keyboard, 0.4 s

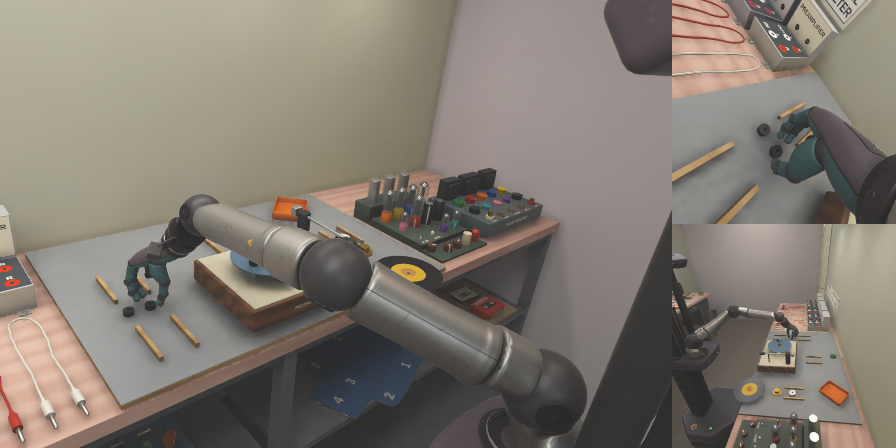R -317 596 872, 0 100 0, -94 0 34, 33, tips 15 23 124, 24 71 125, 6 71 125, -10 40 61, -22 40 55. Base. Camera 637, 4 41 91, 99 -11 0

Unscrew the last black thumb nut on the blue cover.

> d4 r66 x1 ring 0 0 3 little 0 0 3
